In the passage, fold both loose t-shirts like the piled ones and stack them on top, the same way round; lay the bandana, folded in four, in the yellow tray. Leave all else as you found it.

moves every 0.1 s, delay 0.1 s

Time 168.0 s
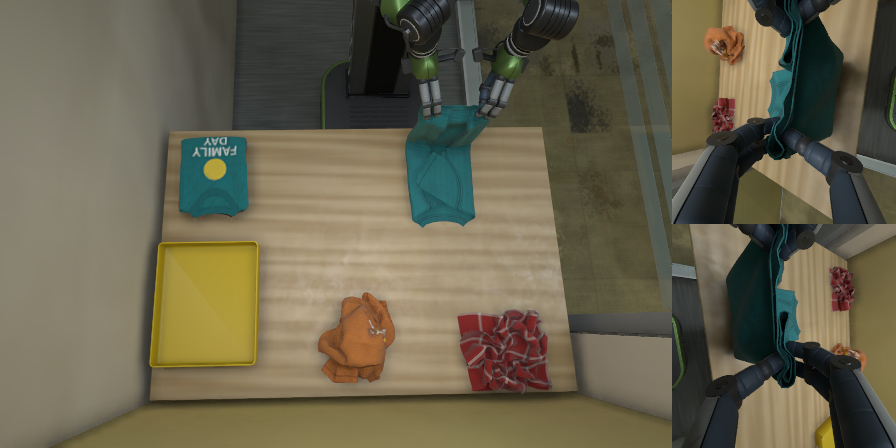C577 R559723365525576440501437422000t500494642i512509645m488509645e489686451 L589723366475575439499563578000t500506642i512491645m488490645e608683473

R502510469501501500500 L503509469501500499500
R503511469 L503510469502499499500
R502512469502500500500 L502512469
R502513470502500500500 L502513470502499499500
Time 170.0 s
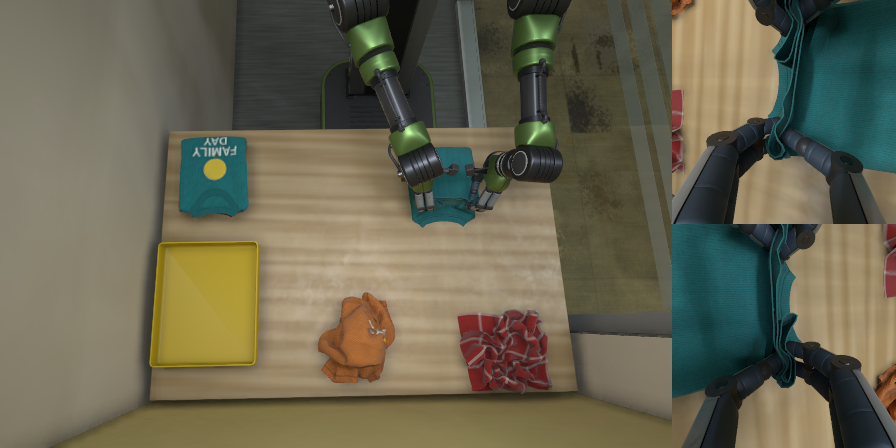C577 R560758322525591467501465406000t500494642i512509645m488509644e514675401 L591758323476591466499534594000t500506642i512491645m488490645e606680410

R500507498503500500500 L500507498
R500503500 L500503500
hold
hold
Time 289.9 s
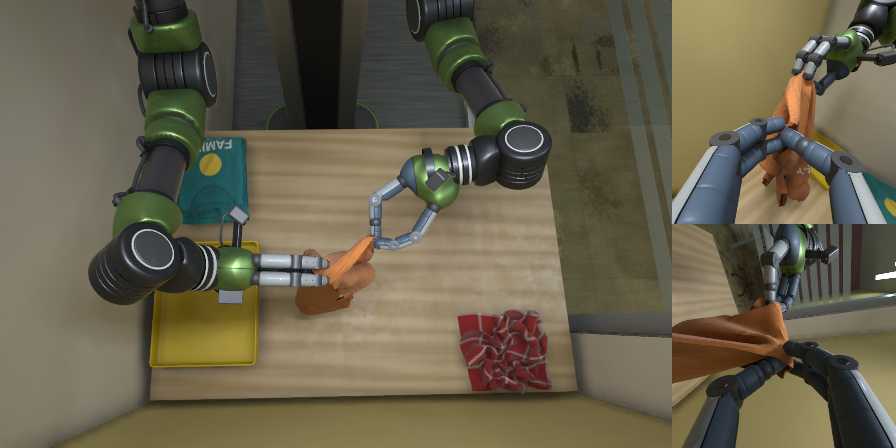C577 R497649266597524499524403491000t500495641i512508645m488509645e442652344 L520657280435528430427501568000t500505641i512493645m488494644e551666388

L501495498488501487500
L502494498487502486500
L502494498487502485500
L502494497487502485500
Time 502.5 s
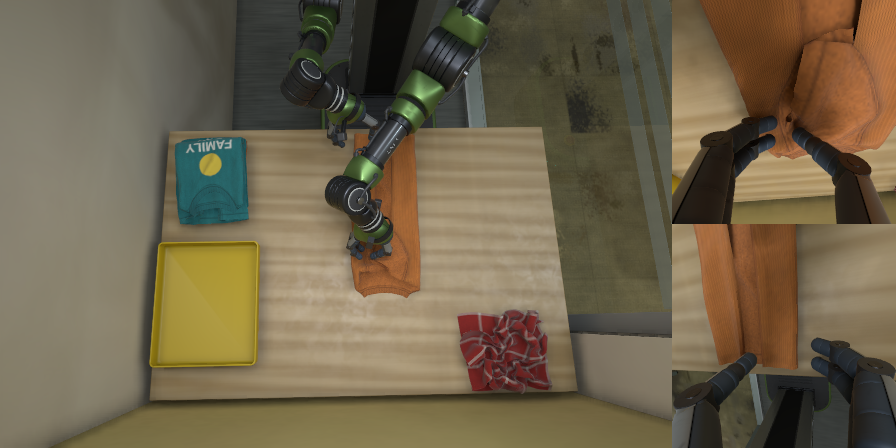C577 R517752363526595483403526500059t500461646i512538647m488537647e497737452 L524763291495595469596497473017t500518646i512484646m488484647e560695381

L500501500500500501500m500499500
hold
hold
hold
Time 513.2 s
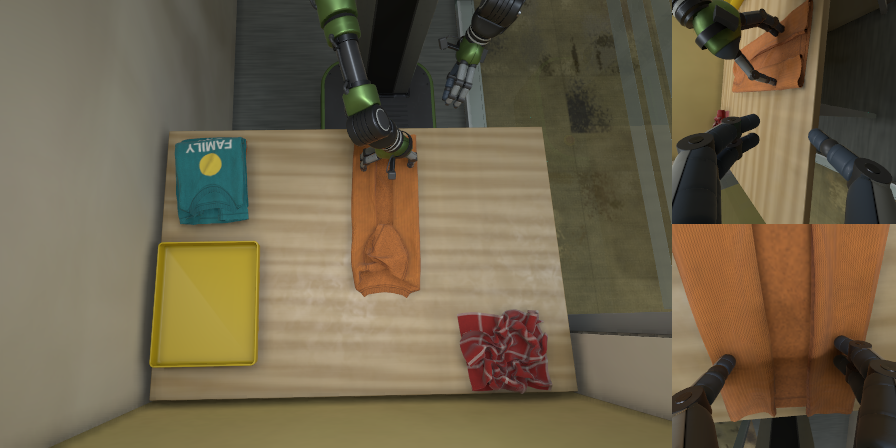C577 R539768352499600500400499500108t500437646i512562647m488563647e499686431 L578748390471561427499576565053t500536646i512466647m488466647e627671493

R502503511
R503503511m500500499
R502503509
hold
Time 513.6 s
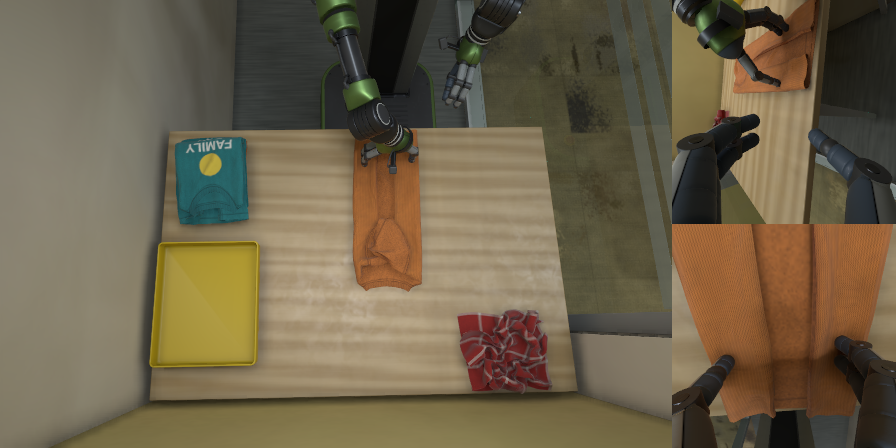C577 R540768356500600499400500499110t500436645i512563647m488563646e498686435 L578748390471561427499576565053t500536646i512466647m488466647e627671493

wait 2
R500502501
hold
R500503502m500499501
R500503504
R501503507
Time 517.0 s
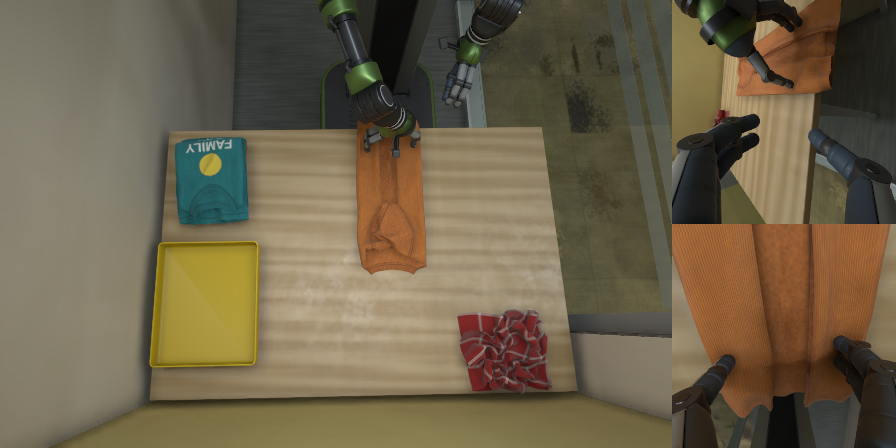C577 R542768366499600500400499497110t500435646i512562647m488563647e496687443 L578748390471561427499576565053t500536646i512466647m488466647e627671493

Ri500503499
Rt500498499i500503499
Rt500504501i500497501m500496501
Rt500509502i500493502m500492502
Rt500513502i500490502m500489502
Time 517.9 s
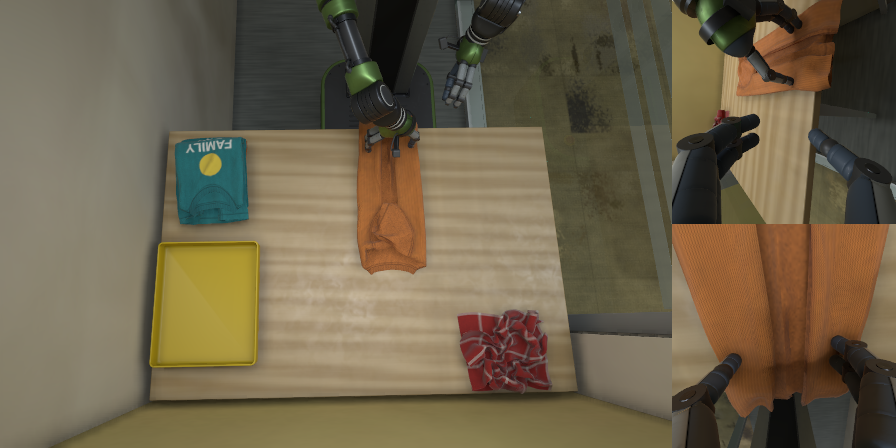C577 R542768366499600500400499497098t500443647i512558648m488558648e496687443 L578748390471561427499576565053t500536646i512466647m488466647e627671493

Rt500498499i500500499m500500499
Rt500498499
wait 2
R500497501499500500500 L499501501
R500491502498499499500t500498500i500502500m500502500 Lt500501500i500499500m500499500
R499485503497499499500t500495500i500504500m500504500 L497502501
R498480503496499499500 L496503502499500501500
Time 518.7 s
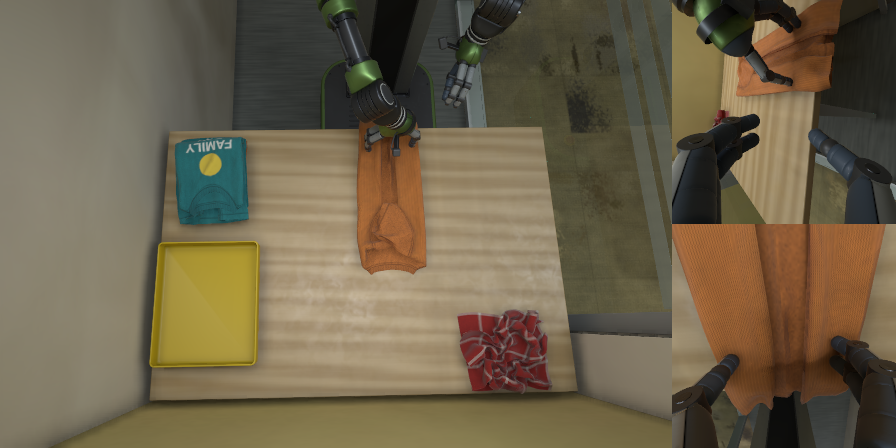C577 R542767366500600499400500497100t500441646i512559647m488558647e496687444 L578748390471561427499576565053t500536646i512465647m488465647e627671493

R497479503495497499500 L495504502
R496480504493493499500 L495504502499500500500i500499500m500499500
R495482506492489499500t500505500i500497500m500497500 L495505501
R494483508491486500500t500502499i500498499m500498499 L496505501499500500500
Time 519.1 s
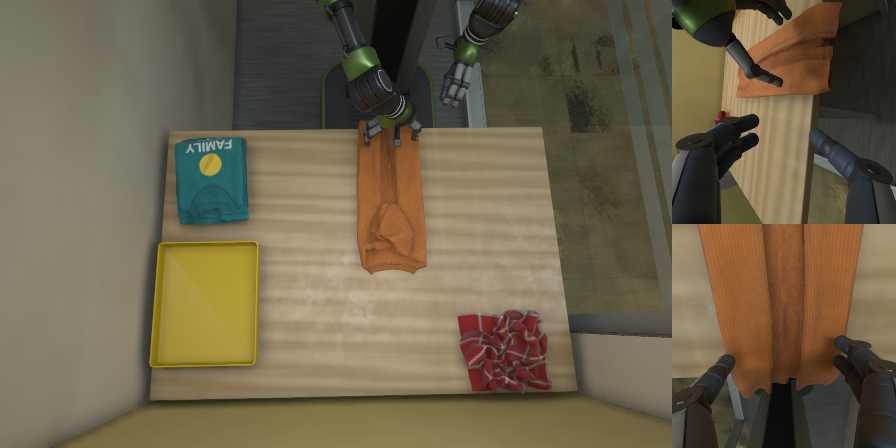C577 R541758367501600491400501491108t500436646i512562647m488562647e493687451 L576749390470561426499577564055t500536646i512465647m488465647e631671491

R493485509490484500500t500503499i500497499m500497499 L496505501
R492488510490482500500t500505501i500496501m500496501 L496505502498500500500
R492490510490481501500t500503500i500497500m500498500 L496505502
R493493510489481502500t500506501i500495501m500495501 L496505502
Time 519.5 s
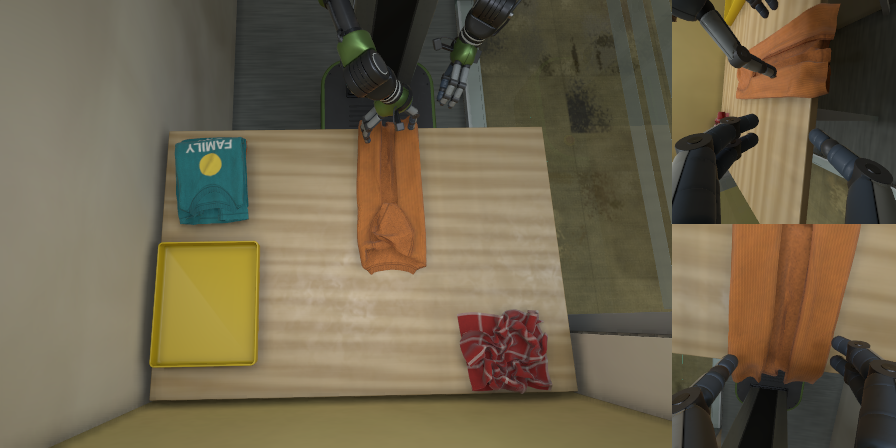C577 R539753370504598481403499474100t500441646i512559647m488558647e491686456 L575750391470560425499578563055t500536646i512464647m488464647e633671490

R493496510489482502500t500501499i500499499m500498499 L496505501499500500500
R493499510490483502500t500505500i500497500m500497500 L495505501
R492500510490484503500t500512500i500491500m500491500 L495505501499500500500
R492501510490485503500t500501500i500499500m500499500 L495504502499500500500
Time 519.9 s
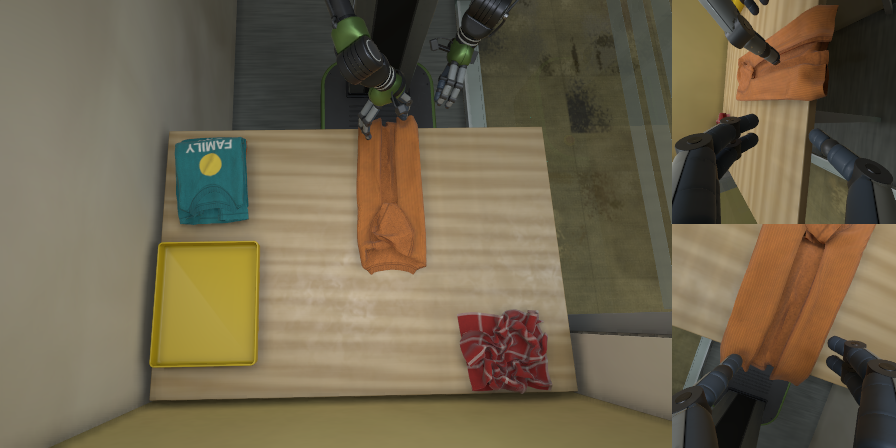C577 R536751373508595469412492453092t500445646i512555647m488554647e489685463 L574751391470558424499579561055t500536646i512464647m488464647e635672488

R492501510490485503500t500504500i500496500m500496500 L495504502
R492502511490486502500t500496500i500501500m500501500 L495505502499500500500
R492501511489486503500 L495505501499500500500
R491502511489486503500t500499500m500500499 L494505501499500500500
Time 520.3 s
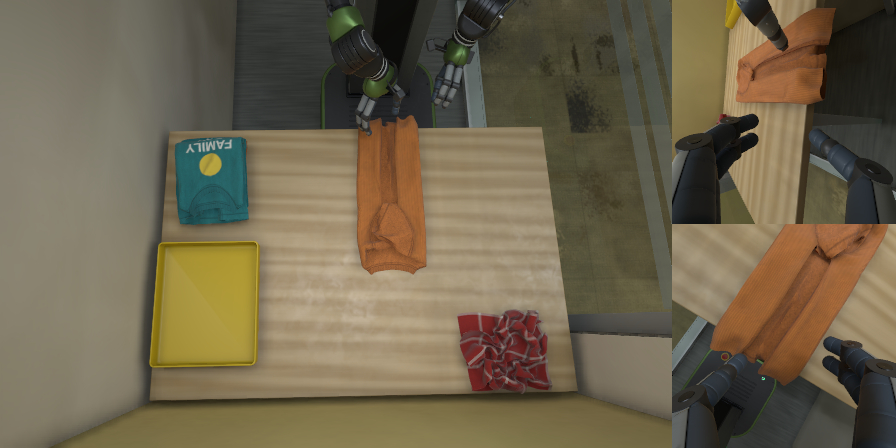C577 R533751377512591459423482439083t500450646i512551647m488550647e488683469 L572753392470558424499580561055t500536646i512464647m488464647e638672485

R491502511489486504500i500499500m500499500 L494505501499500500500
R492502511489486504500t500502500i500497500m500498500 L494505502499500500500
R493502511489487504500t500504500m500496500 L495505502499500500500
R493501511489487505500t500502500m500498500 L495505502499500500500
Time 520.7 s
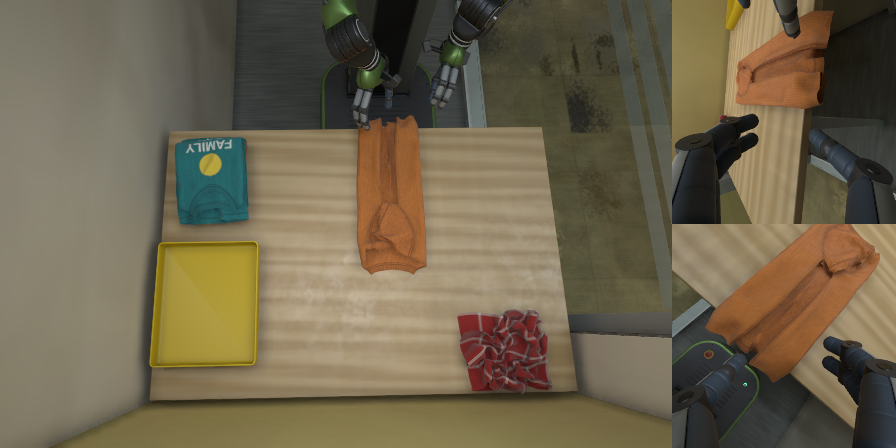C577 R530751381516584448437469429082t500450646i512550647m488549647e485680478 L569754392471556423499580559055t500536646i512464647m488464647e641673480

R493501511489487505500t500503500i500497500m500497500 L494506502
R494502511488487506500t500509499i500492500m500492500 L493506502498501500500
R495502511488488506500t500501500i500499500m500498500 L493506502
R496502511488488507500t500507500i500495500m500493500 L493507502498500500500
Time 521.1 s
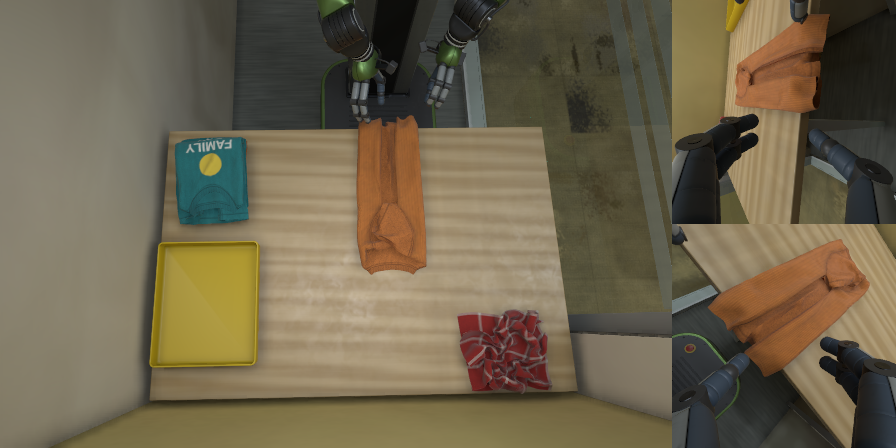C577 R528751384520577440452454425071t500456646i512544647m488543647e482677485 L567756393470555422499582558055t500536646i512464647m488464647e642674477

R496503512488489507500t500499500i500500499m500501500 L492507502
R496505513488489508500t500501500i500497500m500499500 L491508502499500500500
R496509514488489508500 L491508503499500500500
R497513515488489509500t500502500i500497500m500498500 L490509503498500500500
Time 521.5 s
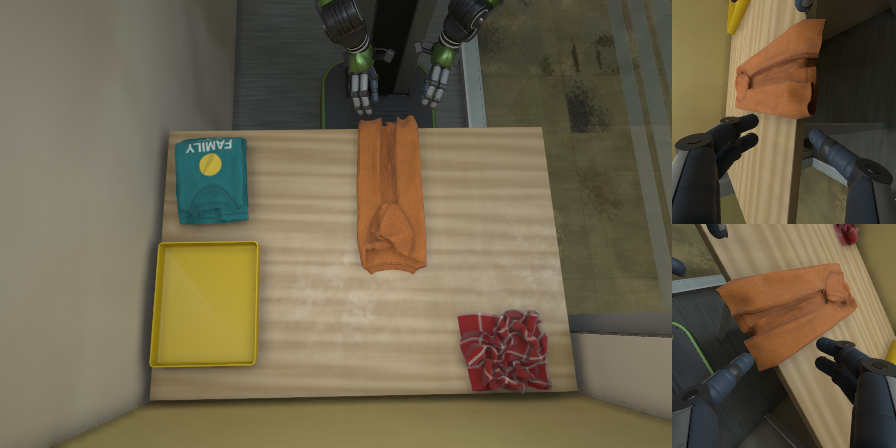C577 R526752389523570432467440427068t500457646i512543647m488542647e476673489 L565758393470554421499582557055t500536646i512464647m488464647e644675471

R498517514488490509500t500504500i500497500m500497500 L490510503498500500500
R498520513488490510500t500503500i500497500m500497500 L489511502498500500500
R498522509488491510500t500505500i500496500m500496500 L489512502498500500500
R499523507487491510500t500511498i500491499m500491499 L488513501497500500500
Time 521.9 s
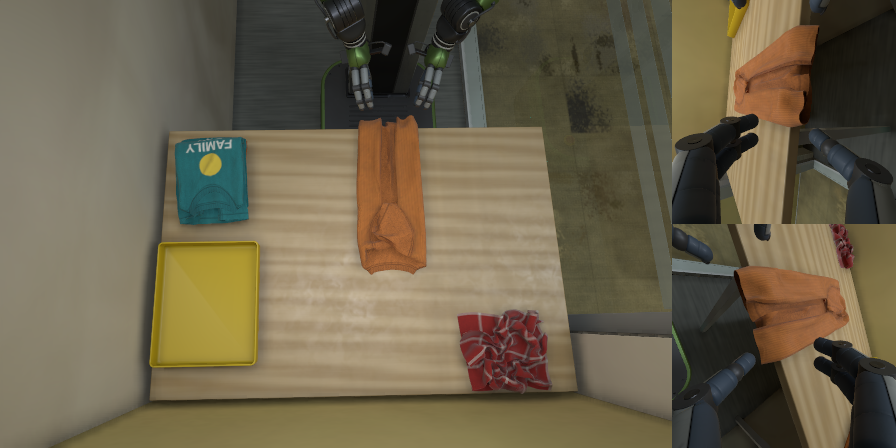C577 R526756393524562426482428433063t500460646i512540647m488540647e468671488 L561761394470552420499584555055t500536646i512464647m488464647e644676467

R500525503487493509500t500502500i500498500m500498500 L488516500497500500500
R501527501488494507500i500499500m500499500 L489517499497500500500
R502525499491496506500 L491516499498500500500
R502520499494497504500 L494513500498500500500
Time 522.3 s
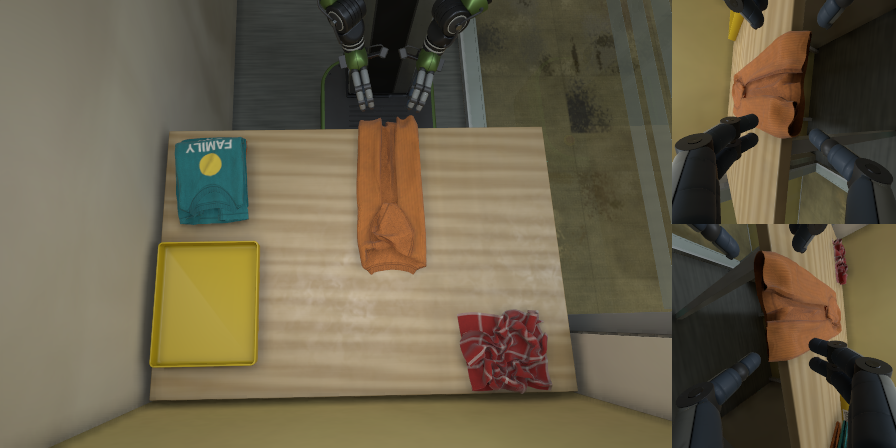C577 R526765394525553419497417445054t500464645i512535647m488535646e459672478 L557766394470549418499586551055t500536646i512464647m488464647e641679461

R501512499 L496508500
R500506499498500501500
hold
hold
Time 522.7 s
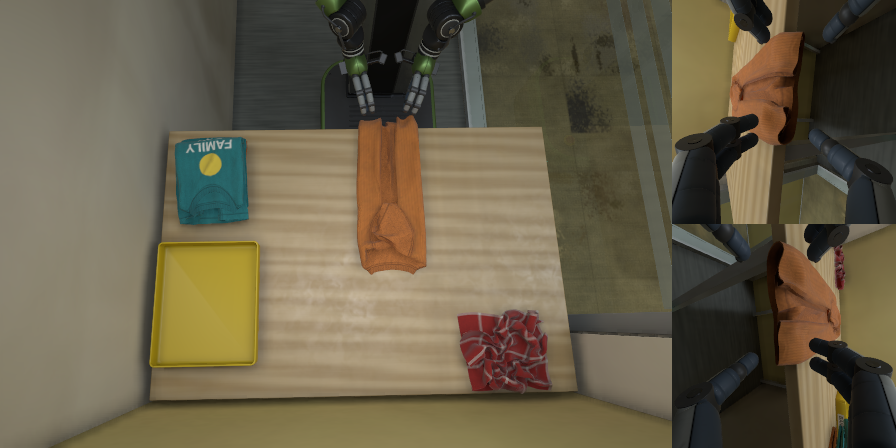C577 R526770394525549416501413450055t500463646i512535647m488535646e458674472 L555769394470547417499587550055t500536646i512464647m488464647e638680458

hold
R501503499t500499500i500501500m500501500 L500503499t500502500i500499500m500499500
R501504497t500497500i500503500m500503500 L500505497t500503500i500497500m500497500
R502506495 L500508494499501499500
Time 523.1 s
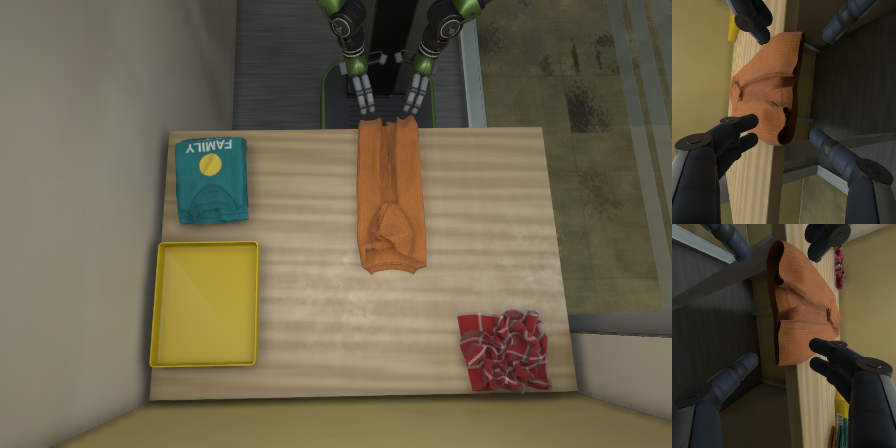C577 R526770393525548416501413450056t500463646i512536647m488536646e458674472 L555769394470547417499587550056t500537646i512464647m488464647e638680458

R502507492499500500500t500497500i500504500m500504500 L500510492t500504500i500496500m500496500
R502508489t500497500 L500510489
R501508486499500500500t500496500i500504500m500504500 L500509486499500500500t500504500i500496500m500496500
R500506485499500500500 L499506485
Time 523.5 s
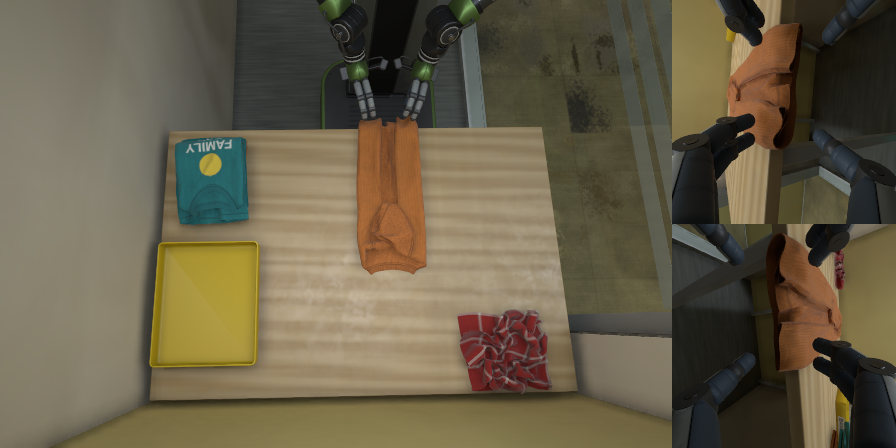C577 R527773390525548416501413451064t500458646i512540647m488540646e464676473 L555772390470547417500587549065t500542646i512460647m488460647e634681460

R500504485498500500500i500503500m500503500 L500505485498500500500t500502500i500497500m500497500
R499503488 L500503488
R500502490 L500502491t500501500
L500501495
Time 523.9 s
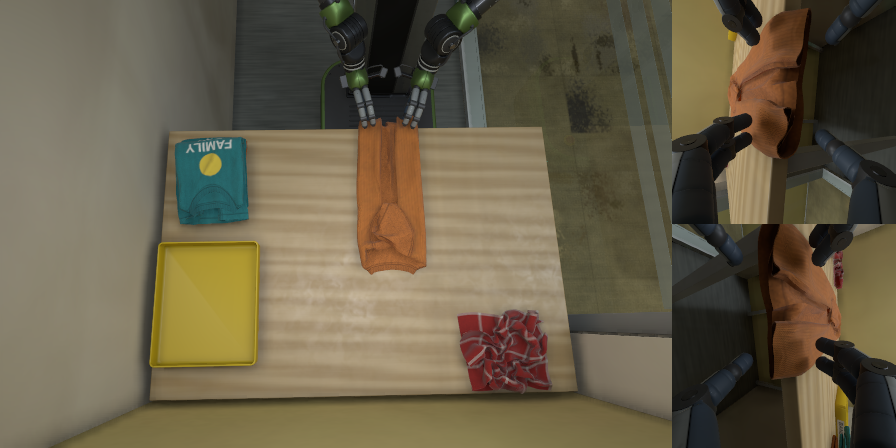C577 R527773385525546415501412452069t500457646i512542647m488542646e468678474 L555773385470545416500588547069t500543646i512457647m488457647e631682460

hold
hold
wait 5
R500501498t500498500i500501500m500501500 L501502499t500501500i500499500m500499500
R500502496t500497500i500503500m500503500 L501502497t500503500i500497500m500497500
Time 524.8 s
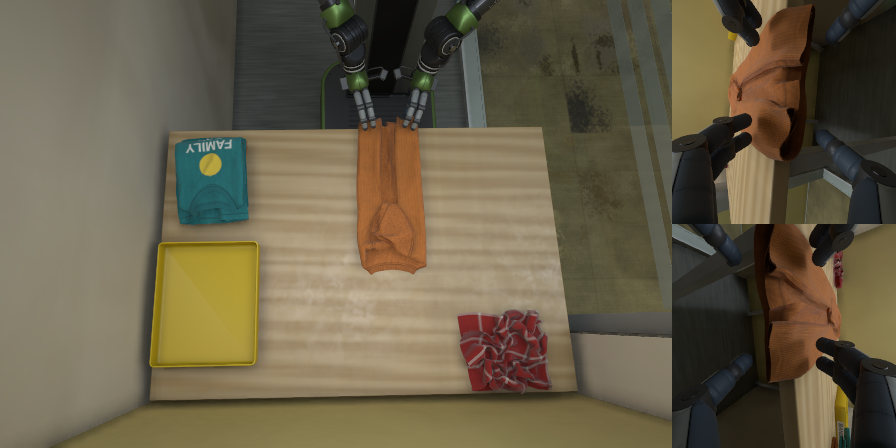C577 R527773384525546415501412452069t500456646i512543647m488543646e470678474 L555773385470545416500588547069t500544646i512457647m488457647e630682461

R500502494499500500500 L501502494
R500501492t500498500 L500501492
R500501489 L500501490499499501500
R501501487i500501500m500501500 L500501488
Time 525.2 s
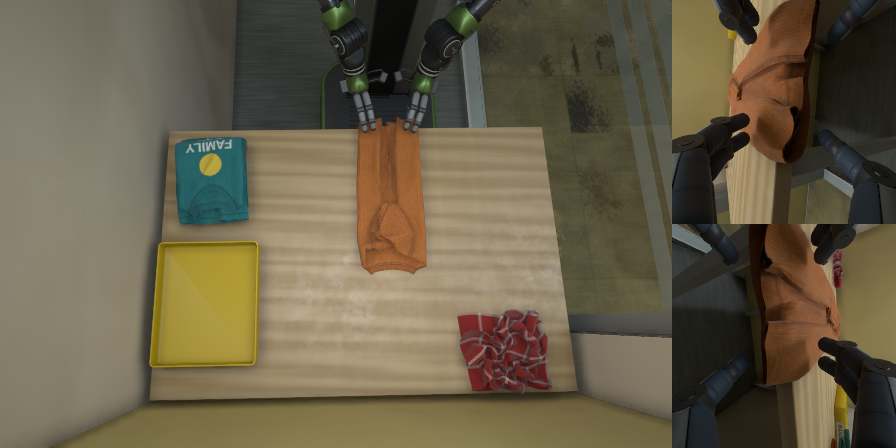C577 R527774381525545415501412453074t500454646i512545647m488545646e473679474 L555774382470545416500588547075t500546646i512455647m488455647e628683461

R501501486 L500501487
R500501488i500499500m500499500 L500501487t500499500i500501500m500501500
R500500493t500501500 L500500492t500496500i500503500m500503500
R500499498t500504500i500496500m500496500 L500499498t500497500
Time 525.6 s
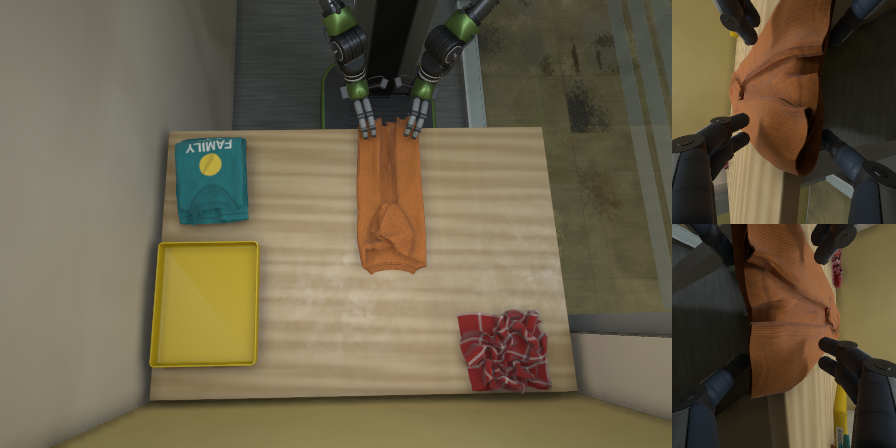C577 R527774377525545415501412453074t500453646i512545647m488545646e476680474 L555774378470544415499589546074t500546646i512455647m488455647e626683462

R500497501i500497500m500497500 L500498502t500495500i500504500m500504500
R500496503t500510499i500492500m500492500 L500497504t500488498i500510499m500510499
R500496504t500504500i500495500m500495500 L500496504t500499500i500501500m500501500
R500496504t500507499i500494500m500494500 L500495504t500492499i500507499m500507499
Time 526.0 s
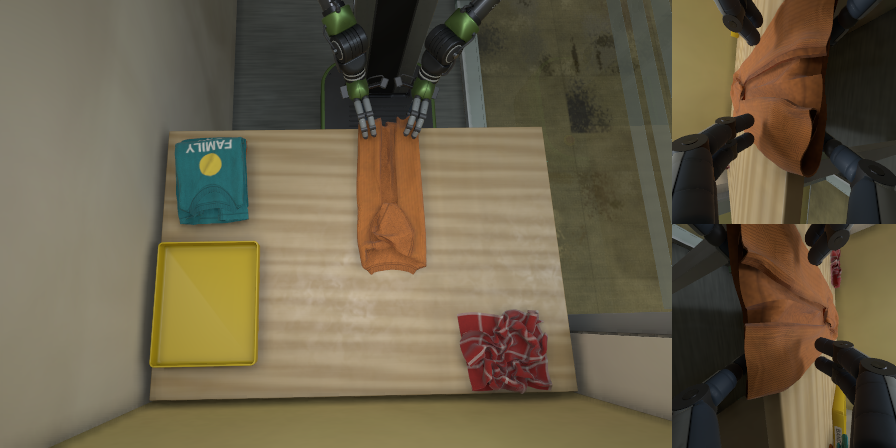C577 R527772378525545415501412453062t500460645i512540647m488540646e476680474 L555773378470544415499588547058t500537645i512462646m488462646e626683462

R500497504t500502500i500497500m500497500 L500496503t500486498i500512499m500512499
R500497503t500505500i500496500m500496500 L500497503
R500496503t500506500i500496500m500496500 L499496502t500489498
R500497502t500506499i500496499m500496499 L499496501500500500500t500502501i500498501m500498501
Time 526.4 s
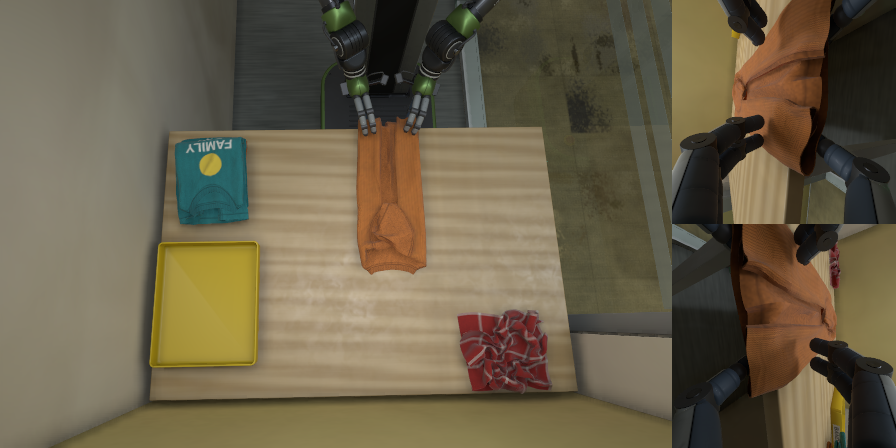C577 R527771379525546415501412453054t500464645i512535647m488535646e474679475 L556771380470544415499588547040t500529644i512472645m488472645e628683463

R500497502t500506499i500495499m500495499 L499496501t500503502i500497501m500497501
R500497502t500507499i500494499m500494499 L499496502i500498501m500499501
R500497503m500495500 L500497502t500495500i500504500m500504500
R500497502t500506499i500495500m500495500 L500497502t500488497i500509498m500509498
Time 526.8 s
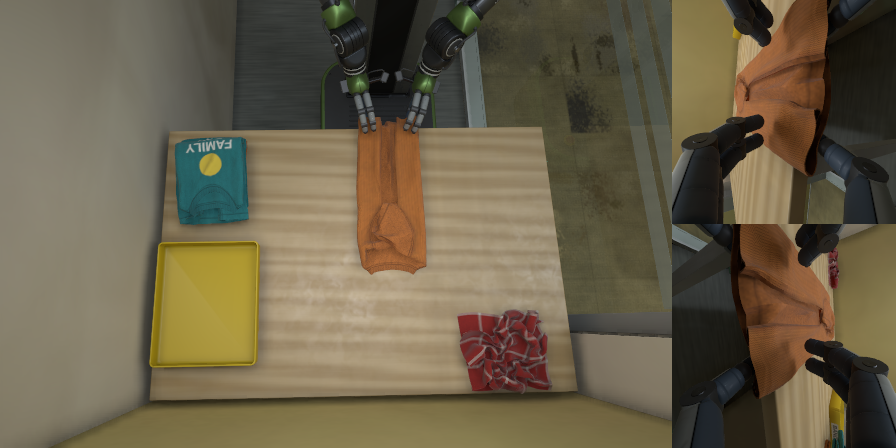C577 R527769380525545415501412453039t500472644i512529646m488529645e473678476 L555769380470544415499588547043t500531646i512471646m488472646e629682463

R500497502t500506499i500495500m500495500 L501497502t500481494i500514496m500514496
R500497502t500506499i500494499m500495499 L500497502t500481494i500515496m500515496
R500498502t500499502i500499501m500499501 L500498501t500483494i500513497m500513497
R500498501t500500502i500497501m500498501 L499498500t500485495i500512498m500512498
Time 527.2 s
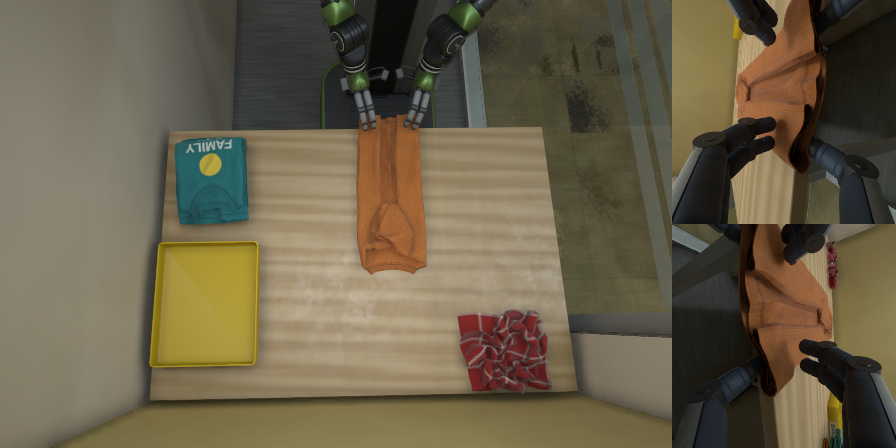C577 R527768381525546415501412453028t500478643i512524645m488524645e472678477 L556768382471545416499588547013t500516641i512485643m488485643e631682463

R500499501t500501501m500498501 L500499501t500491498
R500499502t500504501i500496501m500496501 L500499502t500499502i500502501m500503501
Rt500504500i500496500m500496500 L501499503t500504504i500497503m500498502
R501500502t500501500i500499500m500498500 Lt500505504m500498502
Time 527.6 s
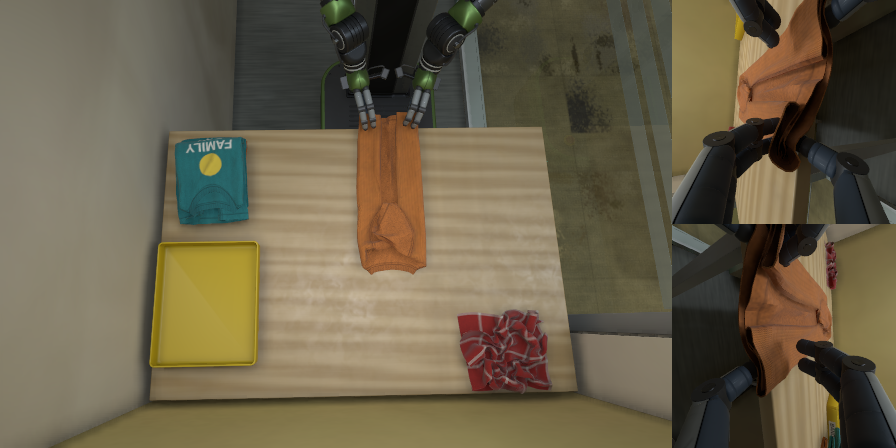C577 R527767381525546415501412453025t500479645i512521647m488522647e471677477 L555767382470544415499588547002t500509641i512490643m488490644e631682463

Rt500506498i500495499m500495499 Lt500505503i500498502
R500500501t500501500i500498500m500497500 Lm500499501
Rt500504499i500497499m500497499 Lt500501501
Rt500499501i500499500m500499500
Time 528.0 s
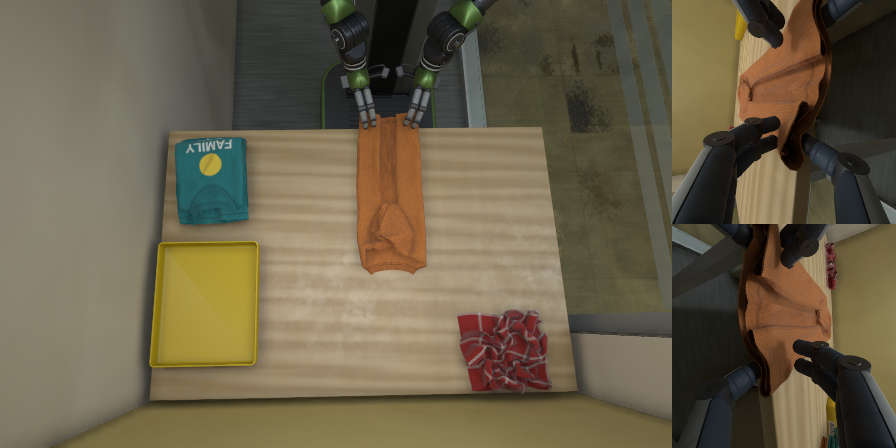C577 R527767382525545415501412453018t500482645i512518646m488518646e470677477 L555767382470544415499588547010t500514644i512487646m488488646e632681463

Rt500502500i500498500m500499500 Lt500501500i500499500m500499500
Rt500498501i500501501m500501501 L500501501t500502501i500497501m500497501
Rt500499500i500500501m500500501 Lt500503501i500496501m500496501
Lt500503501m500496501
Rm500499500
hold
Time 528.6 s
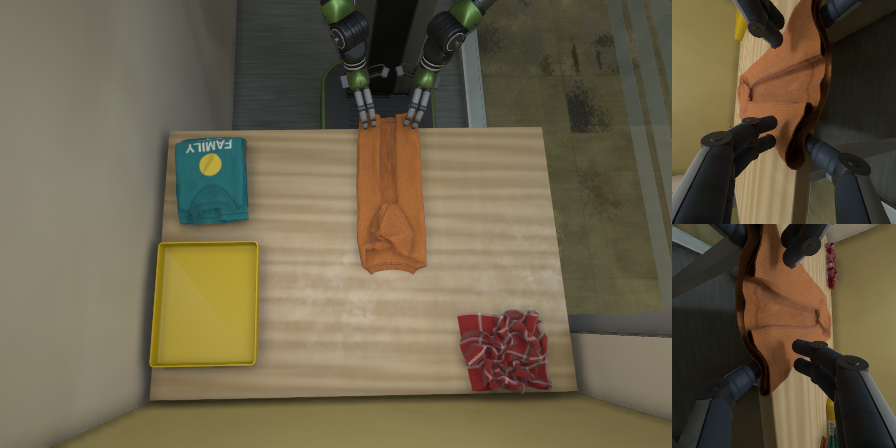C577 R527767382525545415501412453017t500482645i512516647m488517646e470677477 L555767382470544415499588547017t500518646i512483647m488484647e632681463

Li500499500
Ri500498499m500499499 Lt500499500m500501500
Ri500499500m500499500
R500501501t500502501i500498500m500498500 Li500501500
Rt500503499i500497499m500498499 Lt500496499i500504499m500503499
Rt500502500i500497500m500497500 L499501501t500497500i500503500m500503500
Rt500503499i500497499m500497499 Lt500496499i500503499m500503499
R500502501t500507497i500494498m500494498 Lt500491497i500506498m500507498
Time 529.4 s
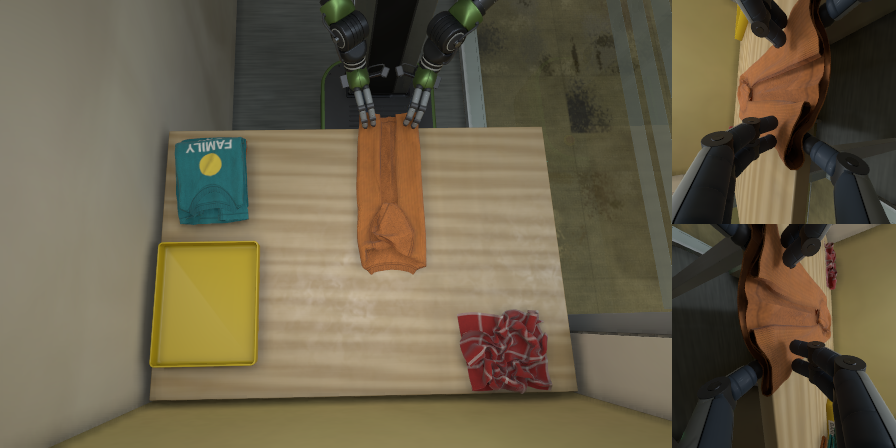C577 R527767382525545415501412453013t500484645i512514646m488515646e470677477 L555767382470544415499588547012t500515645i512486646m488486646e632681463

Rt500500501i500499500m500500501 Lt500485493i500512495m500512495
Rt500506498i500494498m500495499 L500501501t500483491i500514494m500514494
R500501501500500499500t500513494i500489496m500490496 Lt500485492i500513495m500513495
Rt500520490i500484493m500484493
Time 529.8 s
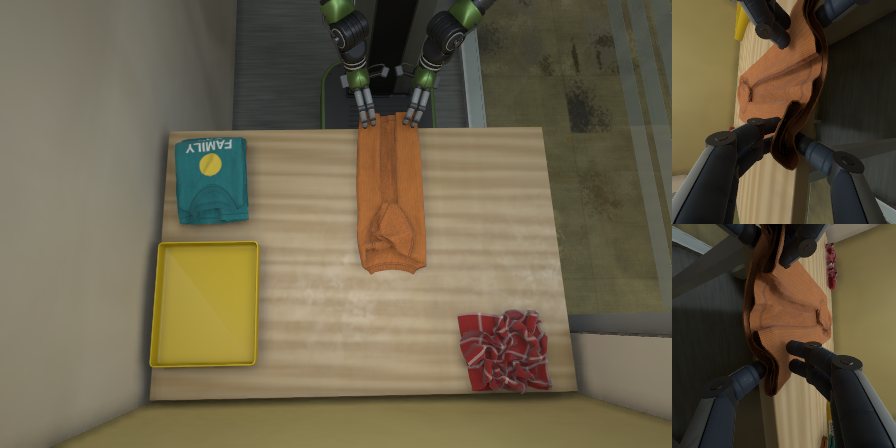C577 R527767382525545415501412453003t500489644i512509645m488510646e470677477 L555767383470544415499588547000t500508643i512491644m488490645e632681463

Lt500485492
Rt500513493i500488495m500489495
Rt500512494i500489496m500490496 Lt500485493
Rt500514493i500488495m500488495 L500502501t500484492i500512495m500514494
R500502501i500487494 Li500513495
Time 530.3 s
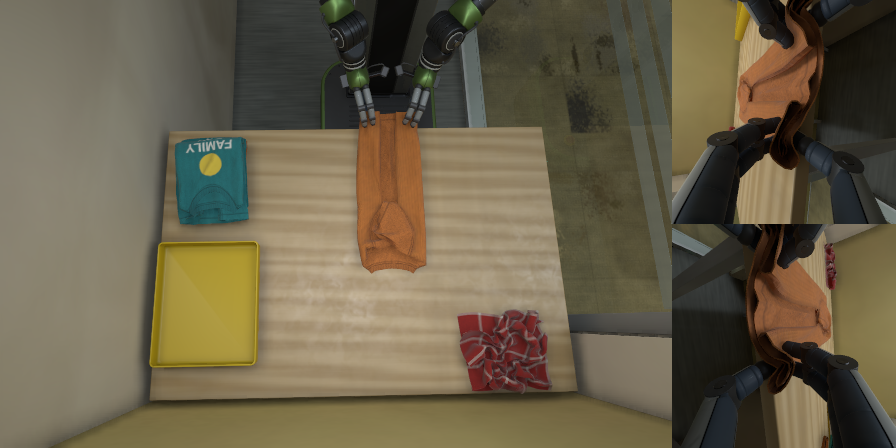C577 R527767382526545415500412453000t500493642i512506645m488507644e470677478 L555767383470544415499588547000t500508643i512491645m488491645e632681463

Rt500515492 Lt500483491i500513494
Rm500488494 Lm500514494
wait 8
R500496501501500500500 L500497501501501500500
R500491501502500500500 L500491501502501500500
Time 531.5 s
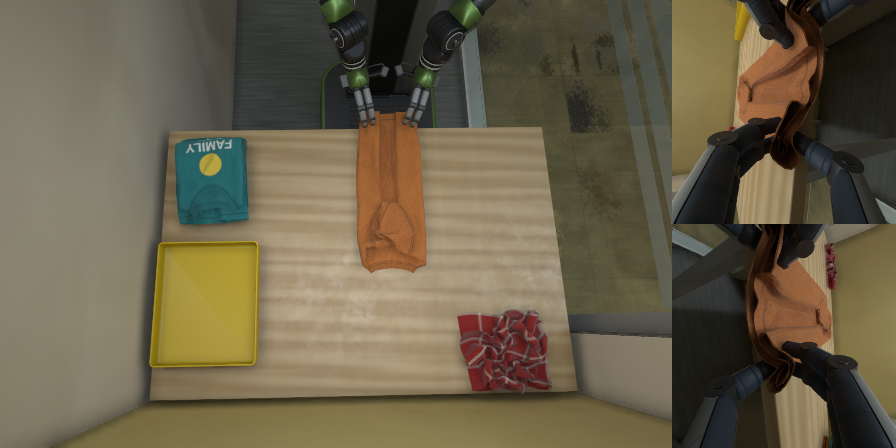C577 R527767382526545415500412453000t500493642i512506645m488507644e470677478 L555767383470544415499588547000t500508643i512492645m488491645e632681463

R500483501503500501500 L501484501504501500500
R500478501505500501500 L500478501505500500500
R500471502507500501500 L500472502507500500500
R500467503509500500500 L500467502509500500500
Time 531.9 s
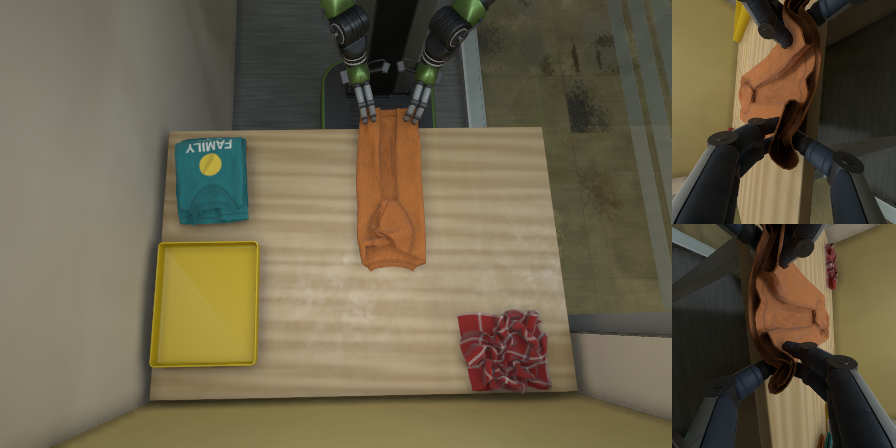C577 R527760383525550417501414449000t500493642i512506645m488507644e469675481 L555761383470549418500586551000t500508643i512492645m488491645e634680466

R500465503510500500500 L500465502510500500500
R500464502511500500500 L500464503511500500500
R500465503512500500500 L500464503511500500500
R501464502511500500500 L500464503511500500500
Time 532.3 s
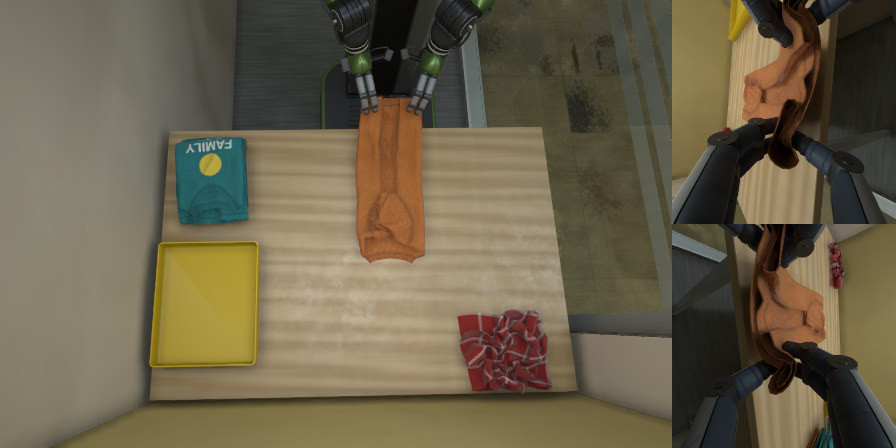C577 R527749384525559423501420440000t500493642i512506645m488507644e470673485 L555750384470558424500580560000t500508643i512492645m488491645e635679470

R501464502511500500500 L500465502511500500500
R500464502510500500500 L500465502511500500500
R500465501510500500500 L500464501510500500500
R500466501510500500500 L500465501510500500500
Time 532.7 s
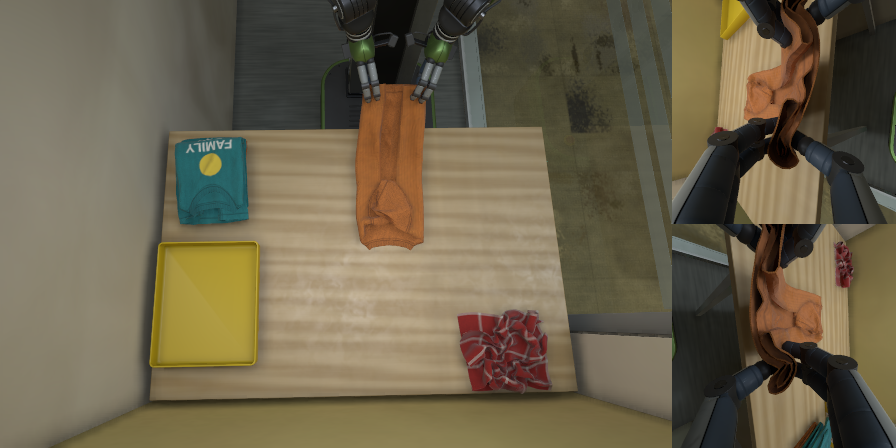C577 R527736385525569432501429429000t500493642i512506645m488507644e473674486 L555737386470568433500570571000t500508643i512492644m488491645e632679472

R500468500509500500500 L500468500509500500500
R500471499508500500500m500488495 L500472499508500500500
R500478499506500500500 L500478499506500500500
R500485499504500500500 L500484500504500500500
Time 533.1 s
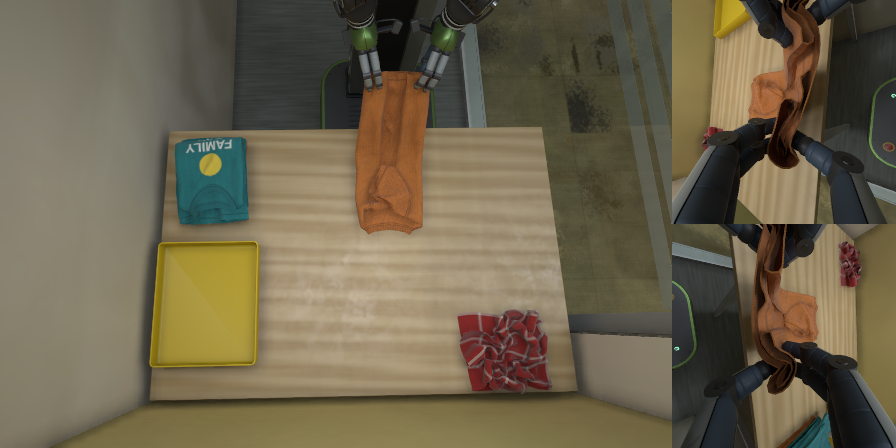C577 R527724386525576440501438422000t500493642i512506645m488507644e478676484 L555724386469575441500562579000t500508643i512492644m488491645e627681471

R500492500 L500491500
R500497500501500500500
hold
hold
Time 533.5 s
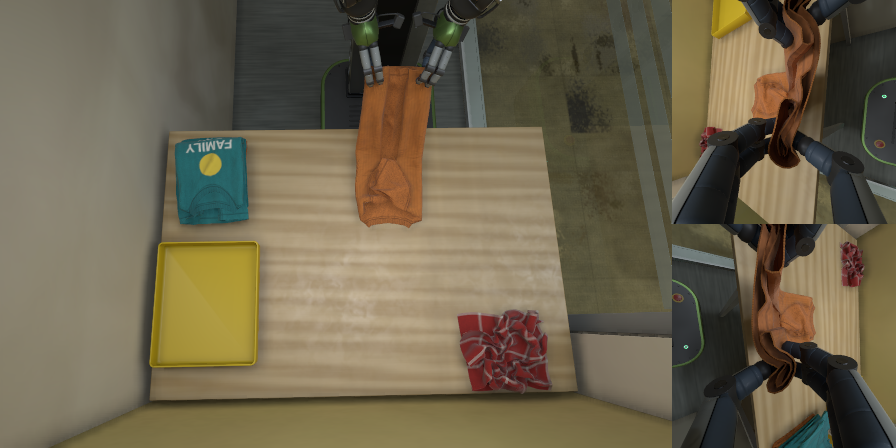C577 R527720386525578443501441419000t500493642i512506644m488506644e480677482 L555720386469577444500559581000t500508643i512492644m488491645e625682470

hold
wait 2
R500501496 L500502496
R500502492 L499502491500499500500
R499503485 L499503484
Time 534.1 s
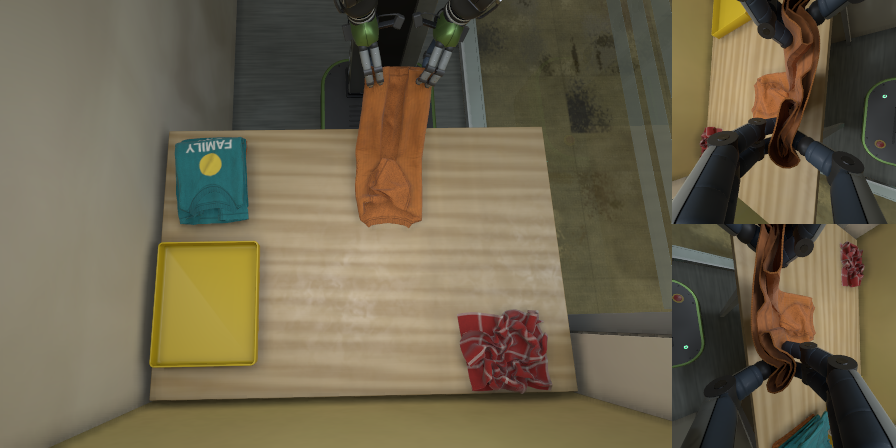C577 R527720384525578443501441419000t500493642i512506644m488506644e481678481 L555720385469577444499559581000t500508643i512492644m488491645e624682469

R499504479499500500500 L499504479499499500500
R499505473 L499505473
R499506470499501501500 L499506470
R499508469 L499507468
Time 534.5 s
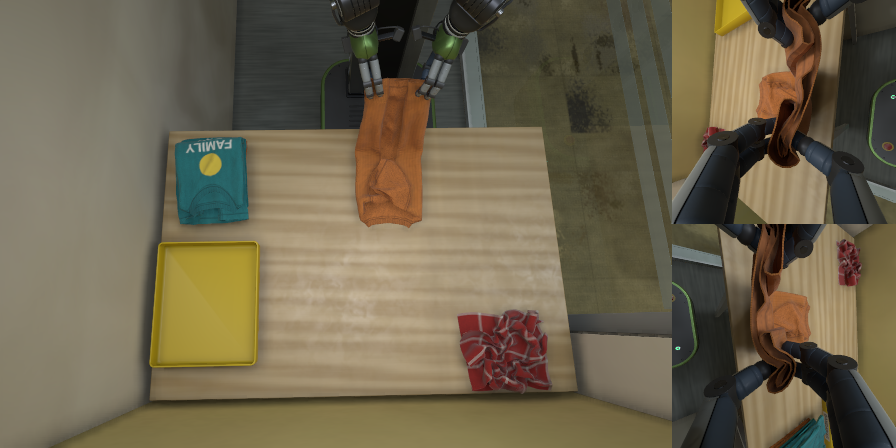C577 R526721375525578442501440420000t500493642i512506644m488506644e485681474 L555722376470576443499560580000t500508643i512492644m488491645e619684464

R499509468 L500508468
R499509468 L500510468
R499510468 L500510469
R500511469 L499511469
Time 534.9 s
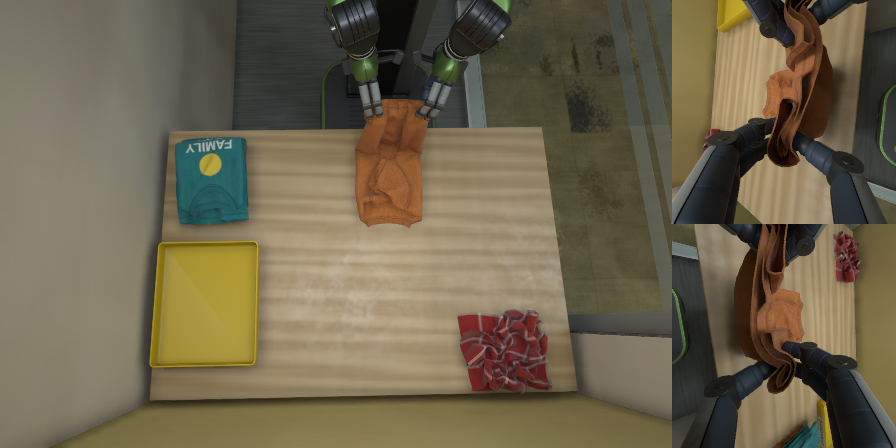C577 R526724365524578442501440420000t500493642i512506644m488506644e489684466 L555724366470576443499560580000t500508643i512492644m488491645e614686459

R500512469501500500500 L499512469501499500500
R500513470502500500500 L499513470
R499514470503500500500 L500514470502499500500
R499515471503500500500 L500515471504500500500
